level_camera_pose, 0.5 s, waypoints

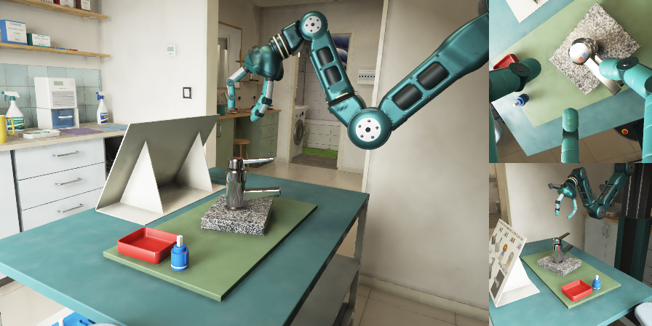R 11 62 873, -33 93 13, 94 33 1, 64, tips 0 -41 153, 35 20 153, -35 20 153. Camera 371, 1 22 97, 100 -4 0
R503516468467593513594533501064t500500500i500500500m500500500

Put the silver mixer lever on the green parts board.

R503526468467593513594533501065i500501500m500501500
